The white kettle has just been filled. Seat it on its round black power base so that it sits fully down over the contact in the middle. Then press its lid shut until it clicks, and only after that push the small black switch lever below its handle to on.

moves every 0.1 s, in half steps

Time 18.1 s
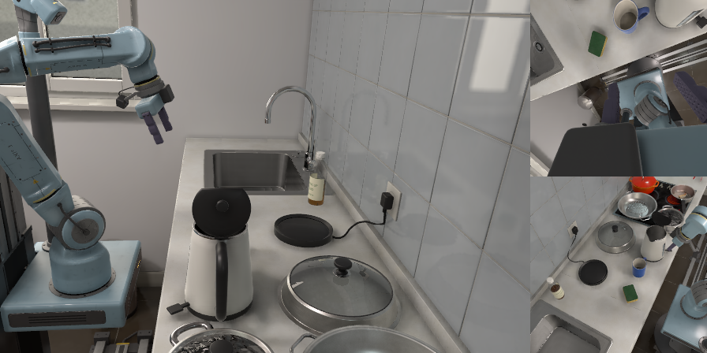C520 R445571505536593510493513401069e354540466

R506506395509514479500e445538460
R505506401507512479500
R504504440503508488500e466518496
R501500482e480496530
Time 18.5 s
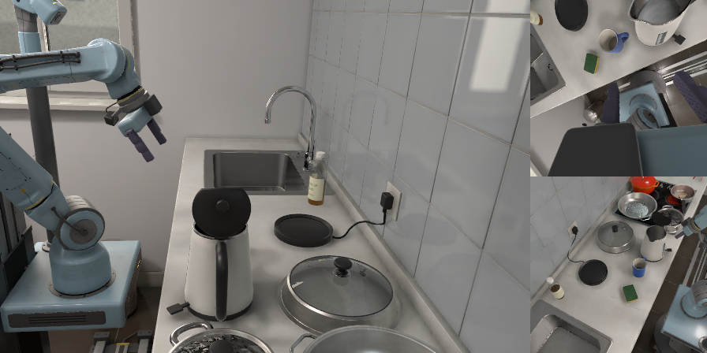C520 R446572486549587511487520403069e343547460

Re487488543
Re489488545
Re491488545
R500500502e493490543
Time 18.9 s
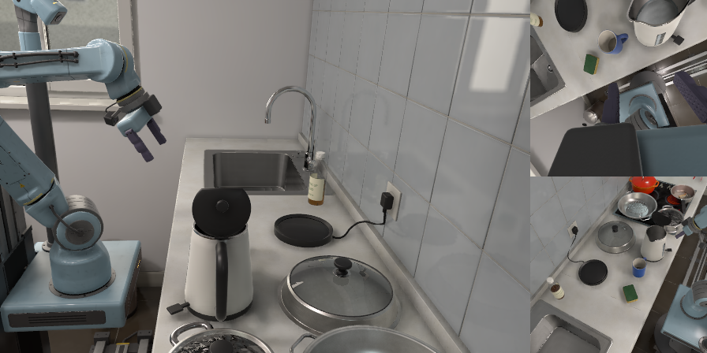C520 R446572486549587511487520403069e341544469

R500500502e493490543
Re495490542
Re497492542
Re497494542
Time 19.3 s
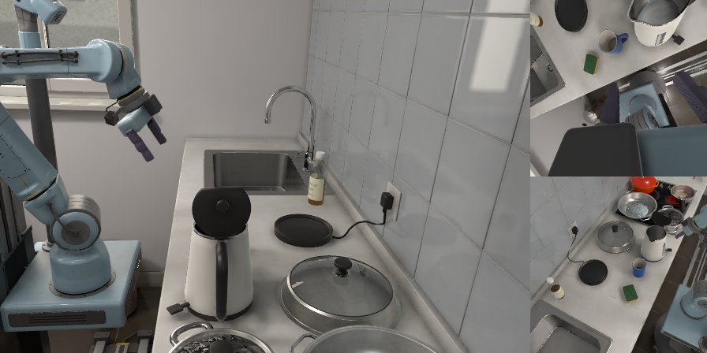C520 R446572486549587511487520403069e340542479

Re499492542
R501500484502502496500e497494540
R504504442503506490497e491502521
R503506406507510481500e488508497
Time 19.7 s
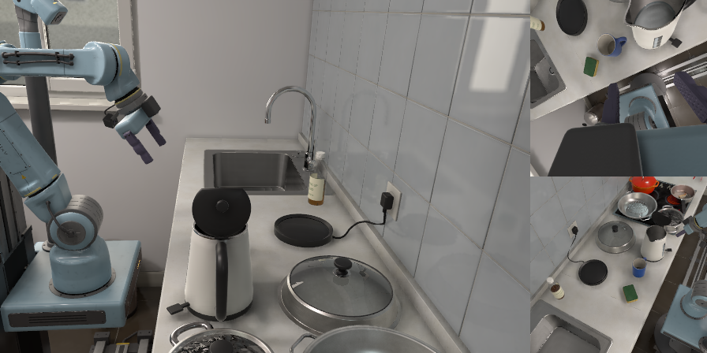C520 R446572480552585511486521403068e339541486

R504508393509512479500e492504497
R506510395509514479500e500500496
R510518395508514477500e500502478
R513530397510514475500e504504468
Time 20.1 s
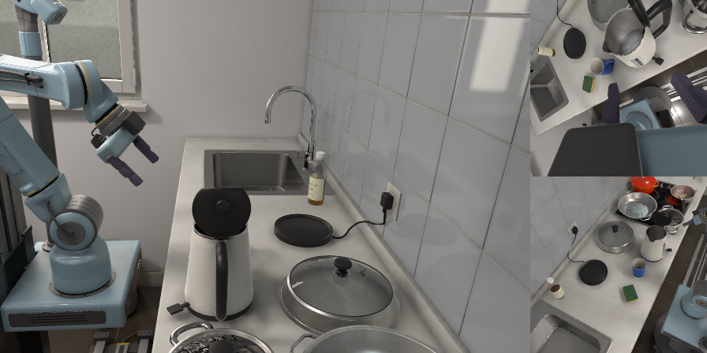C520 R448575457566574511481530407066e338542483

R519546406510516473500e508502467
R521548428508516477500e510502469
R509526461e509498489
R501508488502504496500e511492513
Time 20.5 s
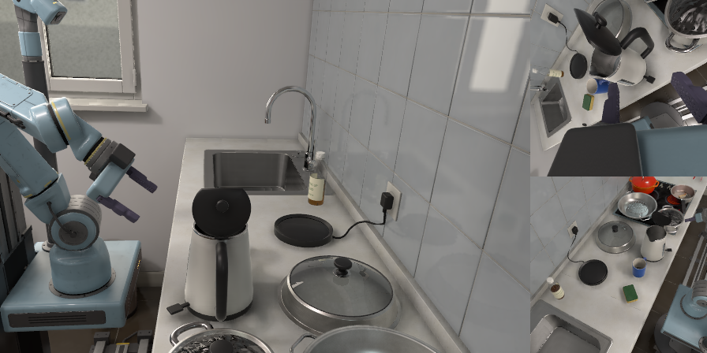C520 R451583442577563509478539411066e340542478

R502504500500502498497e514488521
R513532485503506490500e507500485
R524562466507510481500
R520554470507510483500e498516444
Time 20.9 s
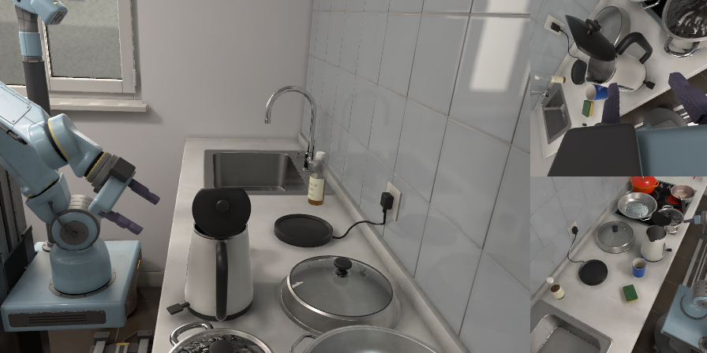C520 R454590438582557506477543413063e341543474

R509524489e511496491
Re520484521
R500500500e522482528
R502506500502500498500e524484520
